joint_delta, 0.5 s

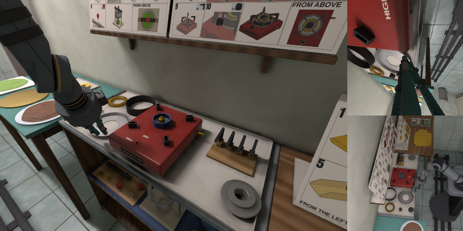R joints -92 115 57 109 80 28 -65, 483 108 57, 35 30 -89, -68 -57 -46, 17. Torso joints 829. Base. Camera 250 -372 434, 69 46 -56, 56 -83 0

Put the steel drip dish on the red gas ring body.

R493498565446525500476483 B500500500
